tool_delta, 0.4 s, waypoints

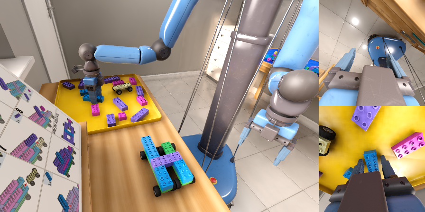R -281 452 691, 0 100 0, -6 0 -100, 52. L 336 378 339, 0 100 0, -71 0 70, 94. Base. Camera 472, 4 57 82, 100 -7 0

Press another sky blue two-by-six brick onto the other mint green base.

R500500500500500500460 L500500500 B500500500
